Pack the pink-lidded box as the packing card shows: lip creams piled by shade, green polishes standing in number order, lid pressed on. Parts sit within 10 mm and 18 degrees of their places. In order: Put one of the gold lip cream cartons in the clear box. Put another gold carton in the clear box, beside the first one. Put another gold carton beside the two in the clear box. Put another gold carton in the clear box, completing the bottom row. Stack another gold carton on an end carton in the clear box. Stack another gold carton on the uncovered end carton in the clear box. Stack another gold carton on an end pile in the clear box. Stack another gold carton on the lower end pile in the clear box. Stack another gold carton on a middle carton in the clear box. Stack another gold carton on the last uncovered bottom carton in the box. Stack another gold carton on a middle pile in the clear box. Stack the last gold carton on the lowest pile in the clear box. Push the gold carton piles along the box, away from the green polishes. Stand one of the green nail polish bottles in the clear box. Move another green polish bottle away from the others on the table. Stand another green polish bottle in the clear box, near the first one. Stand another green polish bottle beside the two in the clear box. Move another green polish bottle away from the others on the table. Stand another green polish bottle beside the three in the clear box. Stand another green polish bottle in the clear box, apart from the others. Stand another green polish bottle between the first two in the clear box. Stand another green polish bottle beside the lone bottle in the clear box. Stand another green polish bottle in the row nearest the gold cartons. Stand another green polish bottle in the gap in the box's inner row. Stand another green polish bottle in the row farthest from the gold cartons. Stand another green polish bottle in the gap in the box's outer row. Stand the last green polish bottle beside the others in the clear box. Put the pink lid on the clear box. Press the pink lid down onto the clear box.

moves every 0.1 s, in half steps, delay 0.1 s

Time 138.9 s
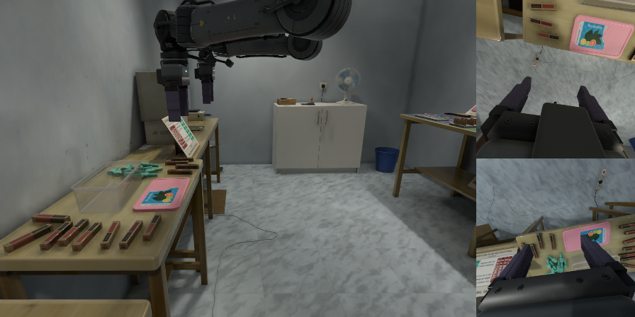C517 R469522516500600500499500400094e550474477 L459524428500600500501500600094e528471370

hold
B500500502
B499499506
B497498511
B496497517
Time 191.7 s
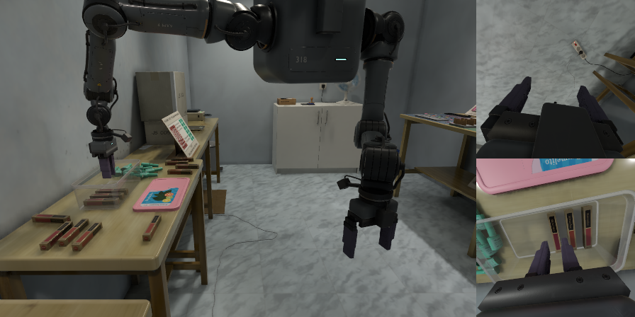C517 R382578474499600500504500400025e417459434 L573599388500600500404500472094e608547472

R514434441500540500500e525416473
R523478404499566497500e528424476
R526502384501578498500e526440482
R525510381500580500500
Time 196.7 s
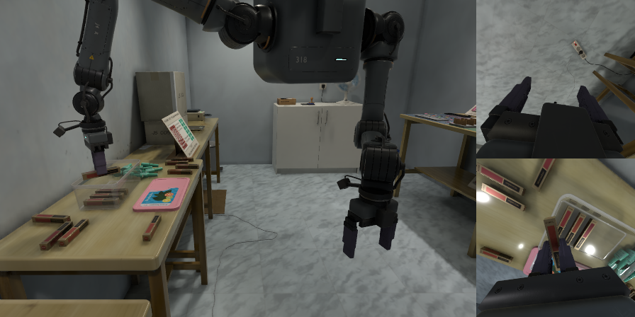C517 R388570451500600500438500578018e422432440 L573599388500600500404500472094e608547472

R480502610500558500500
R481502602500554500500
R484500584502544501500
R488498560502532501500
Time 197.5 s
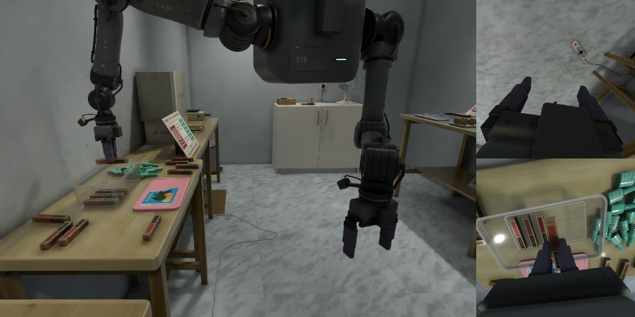C517 R381570484500600500495500600018e417441451 L574599388500600500404500472094e608547472

hold
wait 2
R496510499499500502500e495538457
R498522499e491570439
R502538501e493574457
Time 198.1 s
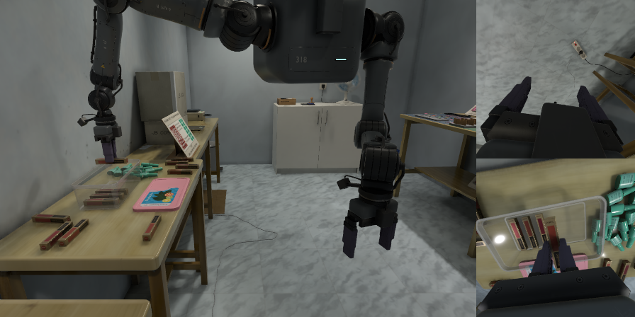C517 R381571484499600500495500600018e417444447 L573599388500600500404500472094e608547472

R499560502e494590470
R499576502e498604478
R502580501
R501570498500500500500
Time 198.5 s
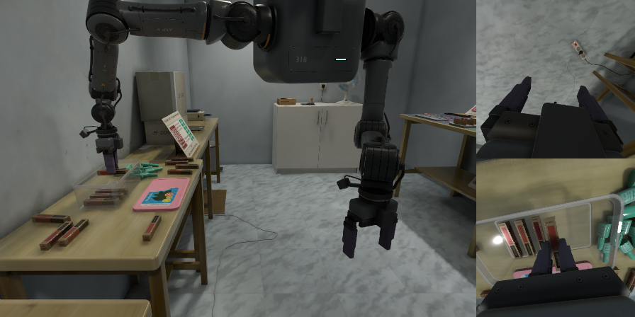C517 R381583484500600500495500600018e416464440 L573599388500600500404500472094e608547472

R500552500e505552504
R497532501e500526511
R497518501
R501512498
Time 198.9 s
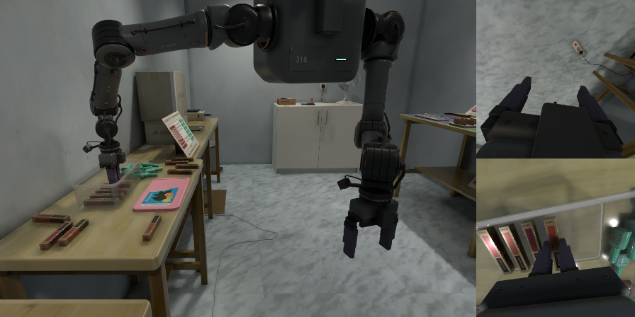C517 R381595484500600500495500600018e417477440 L574599388500600500404500472094e608547472

hold
hold
hold
R499500502500500500515
R499500502500500500507
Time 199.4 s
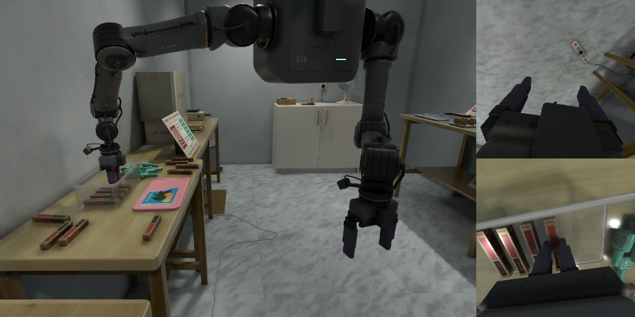C517 R381596484500600500495500600018e417478440 L573599388500600500404500472094e608547472

hold
hold
hold
hold
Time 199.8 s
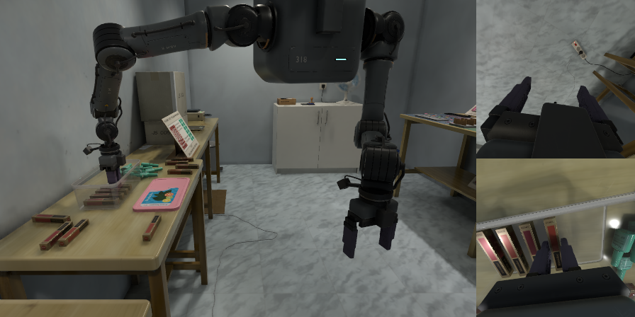C517 R381596484500600500495500600025e417479441 L573599388500600500404500472094e608547472

R501498498
R500484500
R500464500
R499438502
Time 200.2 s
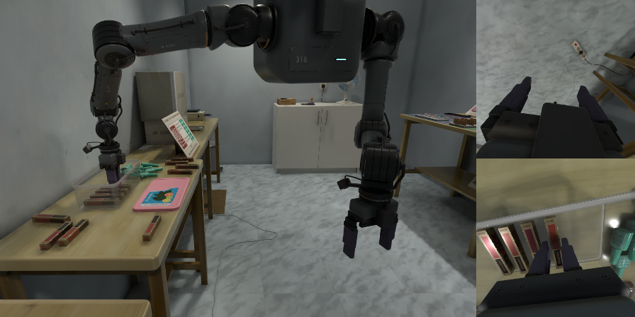C517 R381594484500600500495500600025e417477440 L574599388500600500404500472094e608547472

R498416499e499428487 Le501500498
R501400498
R505392491500496500500
R526422465500480500500
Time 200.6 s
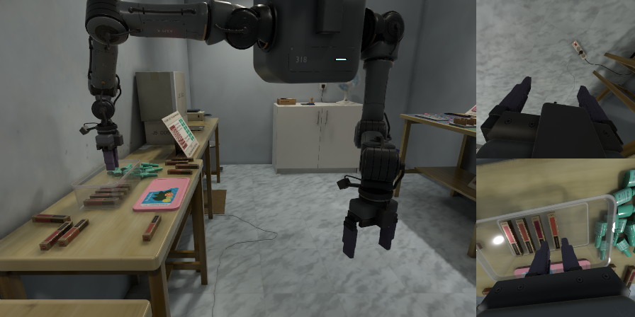C517 R381575484499600500495500600025e416462437 L573599388500600500404500472094e608547472

R551460438501460498500
R567486418501450498500
R571502413501446498500
R572508411501444498500
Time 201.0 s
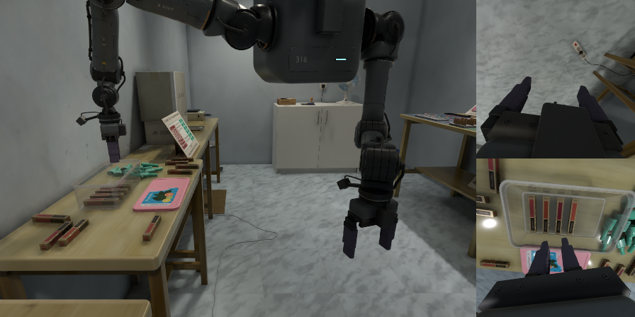C517 R392567470499600500465500594025e421443430 L574599388500600500404500472094e608547472

R571510413500444500500
R571510413500444500500
R571510413501444498500
R568518415501446498500
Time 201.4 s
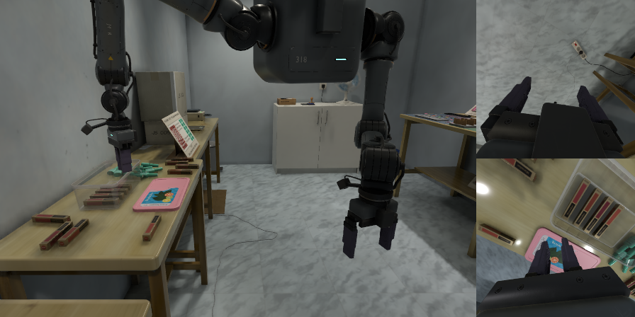C517 R408569451499600500429500570025e428433422 L574599388500600500404500472094e608547472

R568528416500448500500
R567538418500448500500
R564546419500450500500
R560548424500452500500
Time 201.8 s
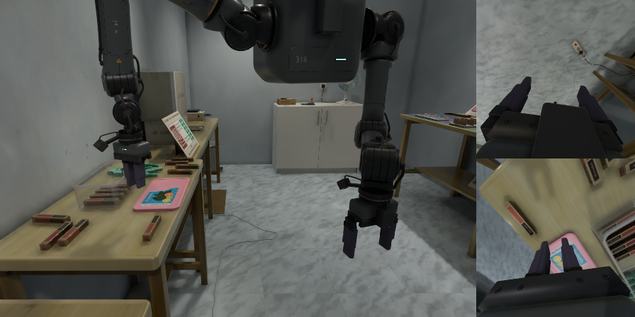C517 R423576432500600500407500536025e431431418 L574599388500600500404500472094e608547472

R556544429500456500500
R545536442500464500500
R533526457500474500500
R520516475500484500500
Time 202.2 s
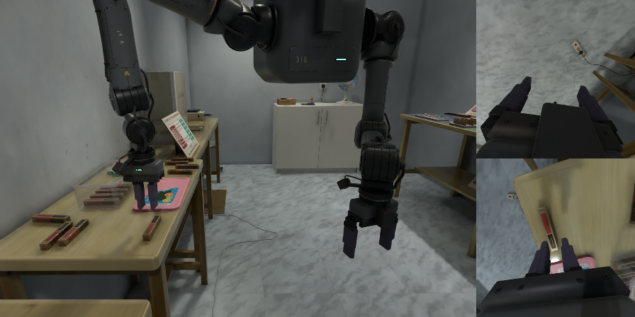C517 R435585418500600500400500506025e429439416 L574599388500600500404500472094e608547472

R511508489
R503502497500498500500
R500500500
hold
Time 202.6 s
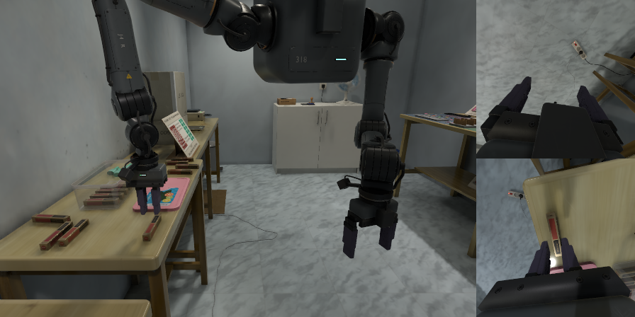C517 R437586415499600500400499500025e428441416 L574599388500600500404500472094e608547472

hold
R501516498500500500508
R501532498
R501542498
R500544500
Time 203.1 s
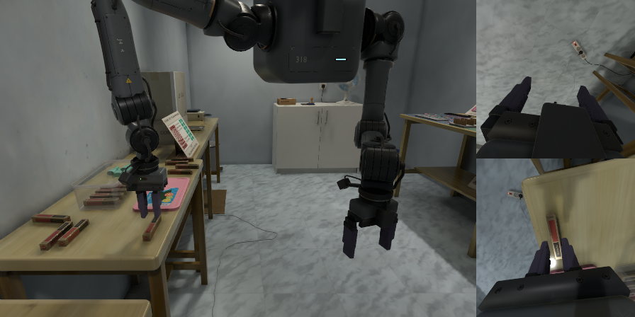C517 R437590415499600500400499500025e426445417 L573599388500600500404500472094e608547472

R500534500
R500520500
hold
hold
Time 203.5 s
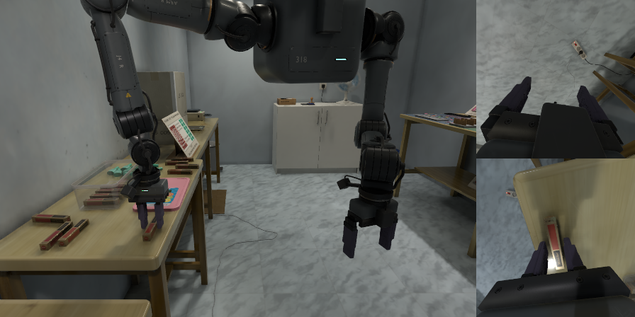C517 R437597415499600500400499500033e423453421 L573599388500600500404500472094e608547472

R500500500
hold
R500500500500500500493
hold
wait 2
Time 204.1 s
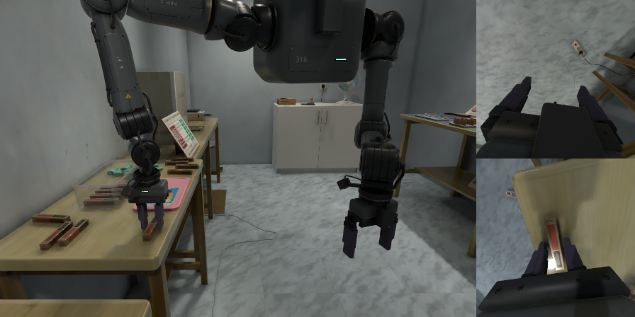C517 R437598415499600500400499500033e423454421 L573599388500600500404500472094e608547472

R500500500500500500493
hold
R500500500500500500493
hold
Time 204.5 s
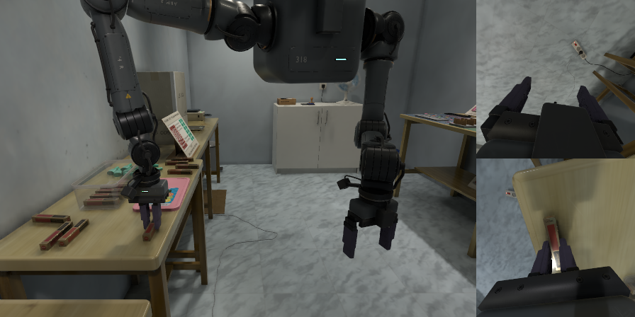C517 R437598415499600500400499500019e423453421 L573599388500600500404500472094e608547472

R500498500
R500478500
R498454499
R494428504498504499500e538422467
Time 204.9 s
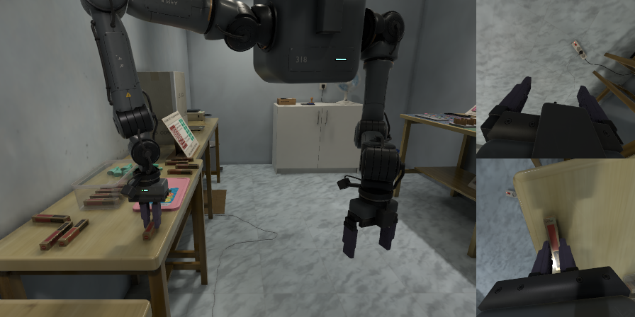C517 R437596415499600500400499500018e424451420 L574599388500600500404500472094e608547472

R485412516501510498500
R464418544501528498500
R444434571500546500500
R431450587500554500500
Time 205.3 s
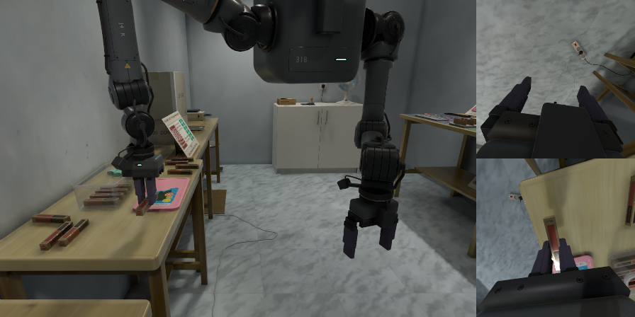C517 R433578420500600500401500511018e432433415 L574599388500600500404500472094e608547472

R427462592500556500500
R424478593500560500500
R425492598500560500500
R423498597500560500500
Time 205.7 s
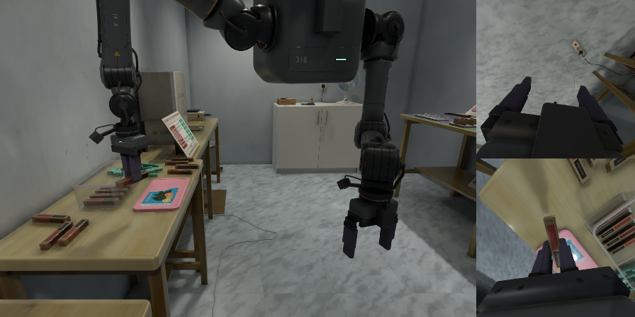C517 R417570439500600500415500552018e431428420 L573599388500600500404500472094e608547472

R423500597500560500500
R423502597499560502500
R424502595499560502500
R427502592500558500500
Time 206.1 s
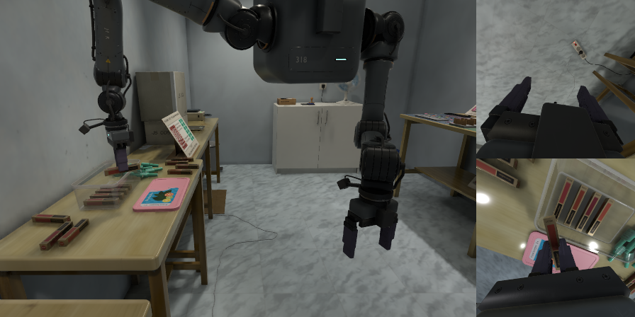C517 R400570461500600500447500585018e424437428 L573599388500600500404500472094e608547472

R431500587500554500500
R444500571499544502500
R460500551499534502500
R475502531500522500500
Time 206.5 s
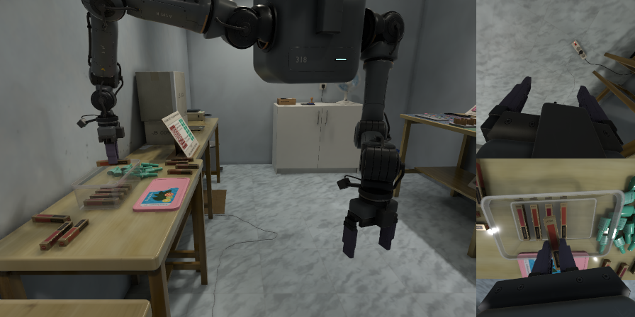C517 R385570480500600500485500599018e418450435 L573599388500600500404500472094e608547472

R486502514500510500500
hold
hold
hold
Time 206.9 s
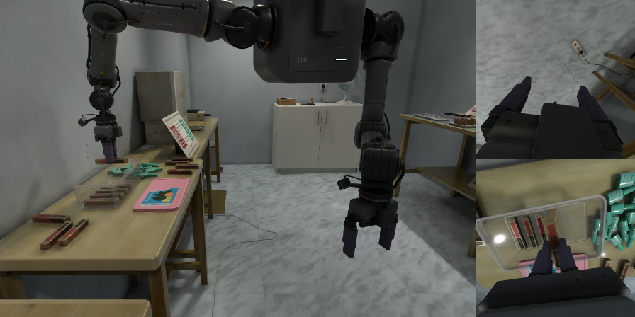C517 R381570484500600500495500600018e417456436 L573599388500600500404500472094e608547472

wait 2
R499518502e498518499
R499540502e496538499
R502564501
R502580501
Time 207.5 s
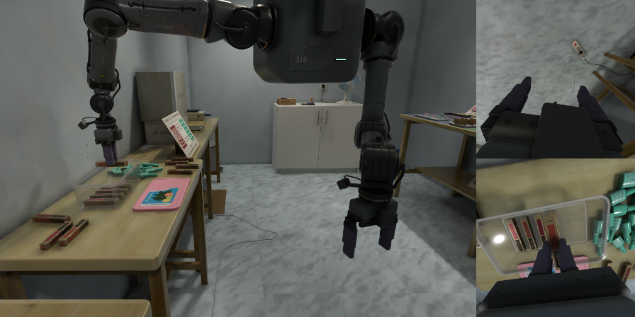C517 R381574484500600500495500600018e417460437 L573599388500600500404500472094e608547472

R502572501
R500552500
R498532499
R498518499
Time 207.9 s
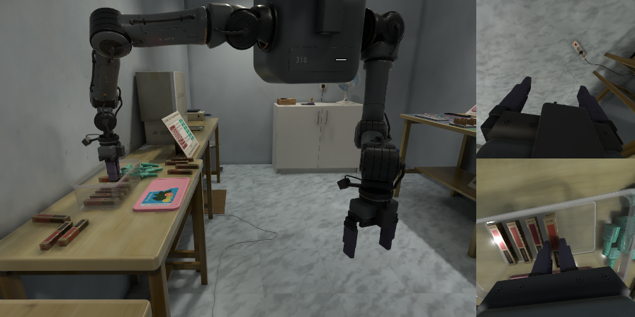C517 R381589484500600500495500600018e416471440 L574599388500600500404500472094e608547472

R500508500
hold
hold
hold
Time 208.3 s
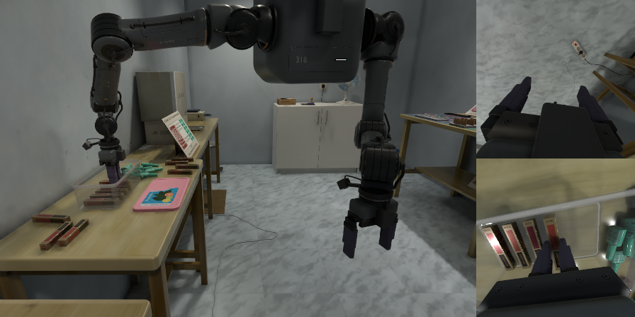C517 R381592484500600500495500600018e416473440 L573599388500600500404500472094e608547472

R500500500500500500515
R500500500500500500507
hold
hold
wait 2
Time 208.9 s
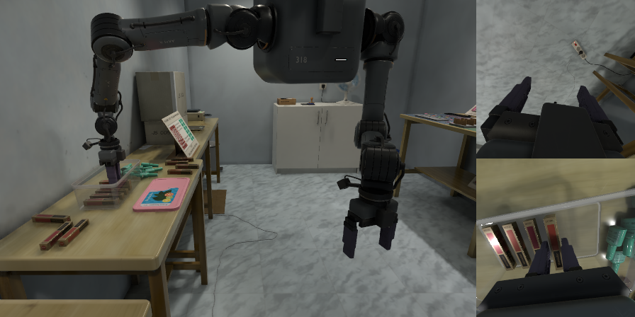C517 R381592484500600500495500600025e416473440 L573599388500600500404500472094e608547472

R500488500
R500466500
R500440500
R498414499
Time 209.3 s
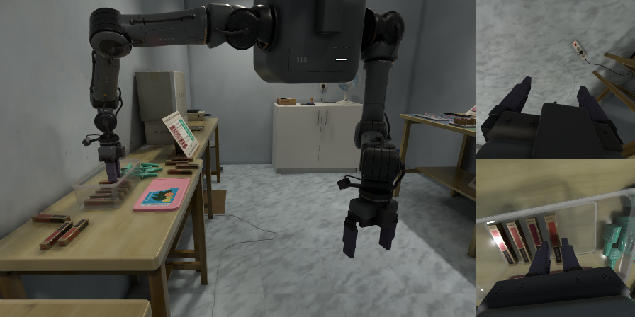C517 R381587484500600500495500600025e416470439 L574599388500600500404500472094e608547472

R497406484500492500500
R496412458500476500500
R496442426501458498500
R494480397501442498500
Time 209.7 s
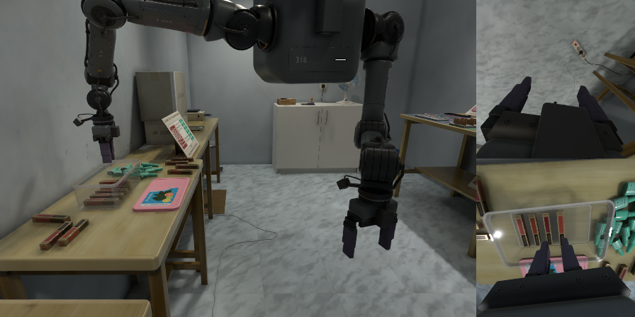C517 R381567478499600500482500598025e418453434 L573599388500600500404500472094e608547472

R492504379500432500500
R491510377500430500500
R491510377501430498500
R491510377500430500500
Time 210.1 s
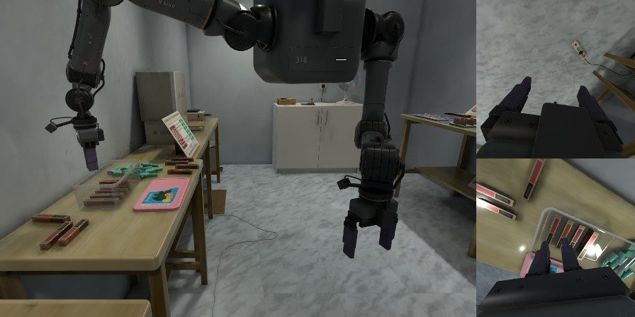C517 R379568455500600500442500581025e423442427 L574599388500600500404500472094e608547472

R492516379500432500500
R493530382500434500500
R492546390500438500500
R493560404500444500500
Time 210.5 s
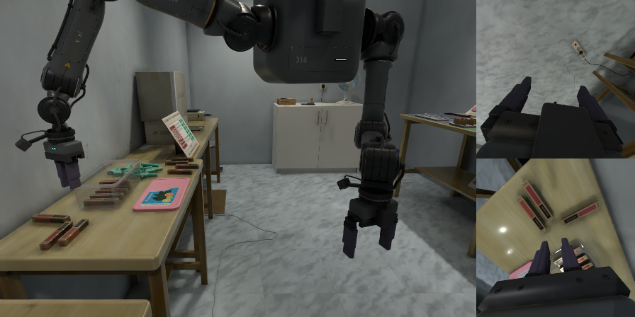C517 R377573425500600500406500535025e425442421 L573599388500600500404500472094e608547472

R494560419499454502500
R495548438499464502500
R496532458500476500500
R498516478500488500500
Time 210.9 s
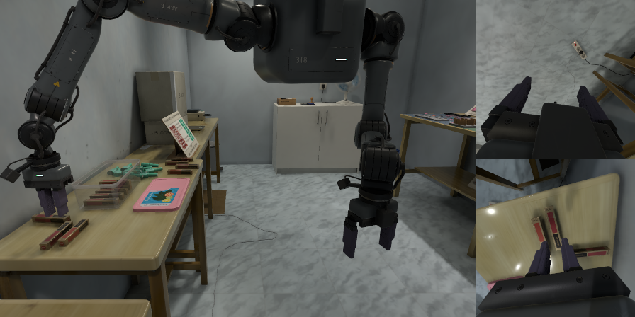C517 R376584410500600500400500505025e423453420 L574599388500600500404500472094e608547472

R499506491499494502500
R500502496
hold
hold
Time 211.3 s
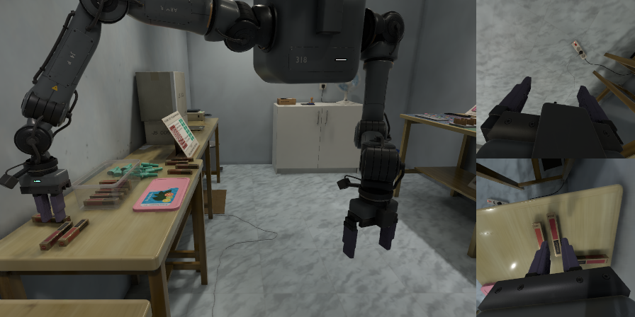C517 R376586407500600500400500499025e423455420 L574599388500600500404500472094e608547472

hold
R500516500
R501532498
R503544499
R501544498
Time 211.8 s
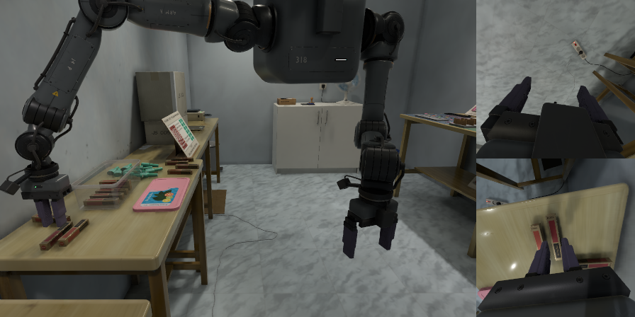C517 R376591407500600500400500499025e422458422 L573599388500600500404500472094e608547472

R500534500
R500520500
hold
R498502499500502500500
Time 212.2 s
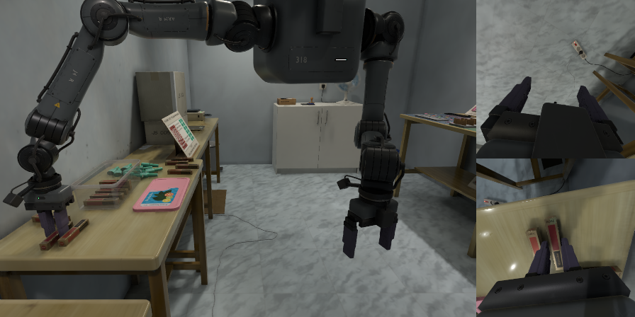C517 R376598407500600500400500499025e420465426 L573599388500600500404500472094e608547472

hold
hold
R500500500500500500493
hold
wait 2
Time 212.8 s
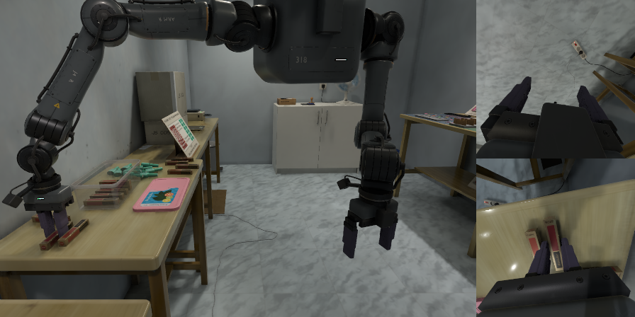C517 R376598407500600500400500500025e420466427 L573599388500600500404500472094e608547472

R502500501500500500493
hold
R500498500
R499482497
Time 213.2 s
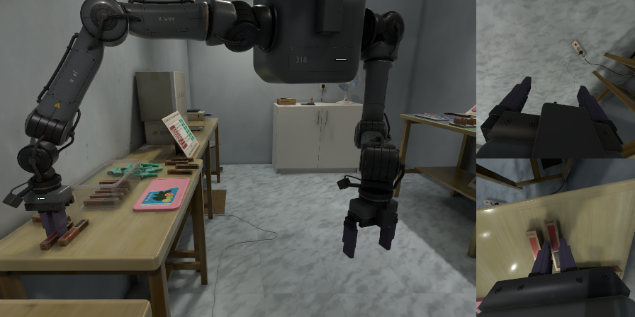C517 R376598407500600500400500500018e420466427 L573599388500600500404500472094e608547472

R501462498
R500438500
R501420509500508500500
R504414534501532498500
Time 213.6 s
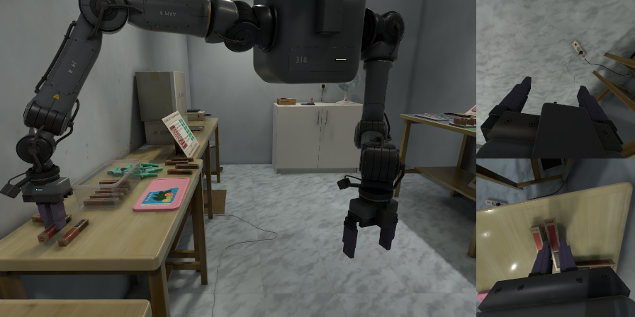C517 R376590407499600500400499500018e422458422 L574599388500600500404500472094e608547472

R507420560501556498500e521426491
R511438583500576500500e512438507
R515458597498588499500e502456522
R516480604499594497500
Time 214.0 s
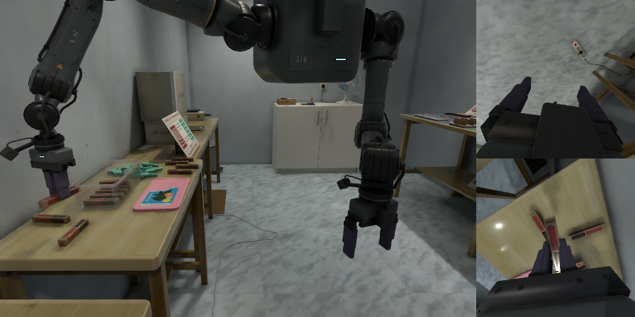C517 R377572418499600500407499538018e426442419 L573599388500600500404500472094e608546472

R515494604501594498500
R515502597500592500500
R515502591500586500500
R511502573501568498500
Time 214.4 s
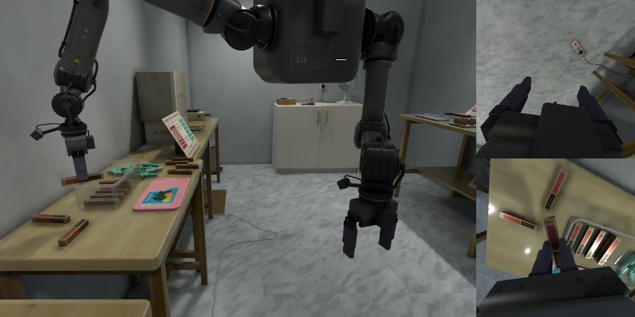C517 R381570441500600500455500589018e424438426 L573599388500600500404500472094e608547472

R508502554501548498500
R503500531502528501500
R501500513500514500500
R500500504
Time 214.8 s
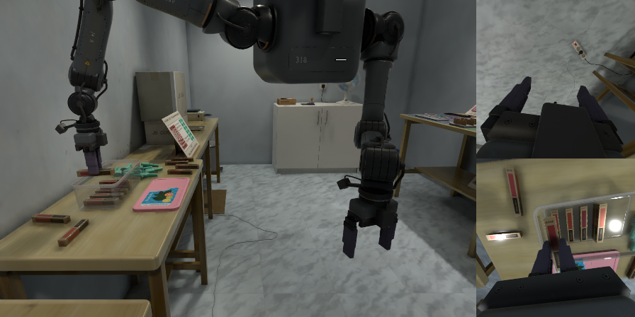C517 R383570453500600500493500600018e422439430 L573599388500600500404500472094e608547472

hold
hold
hold
hold
R497518501
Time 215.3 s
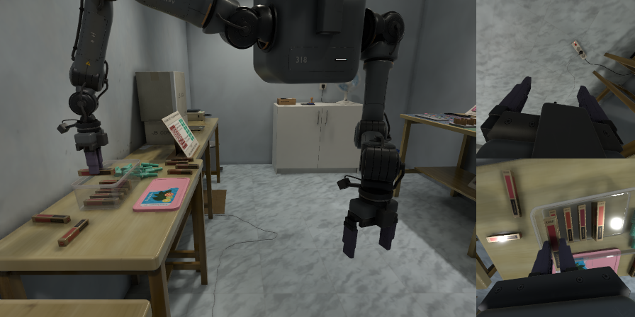C517 R383570454500600500495500600018e422439431 L573599388500600500404500472094e608547472

R497540501
R500564500
R500578500
R500572500
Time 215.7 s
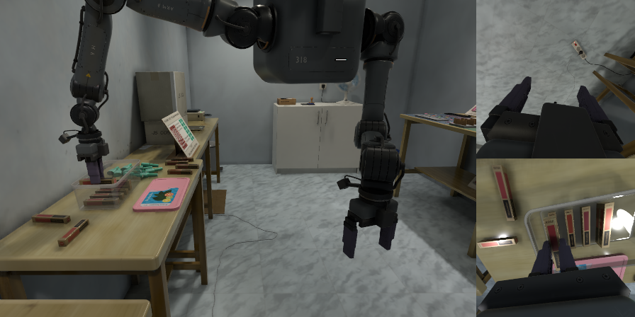C517 R382581454501600500495500600018e420446432 L573599388500600500404500472094e608547472

R499554502501500503500
R498532499
R498518499
R500508500
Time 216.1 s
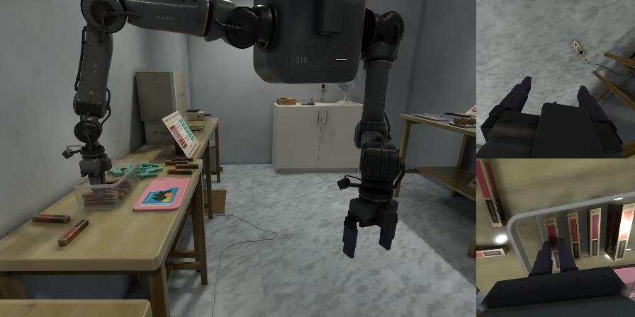C517 R382591454500600500495500600018e418456434 L574599388500600500404500472094e608547472

hold
hold
R500500500500500500514
R500500500500500500507
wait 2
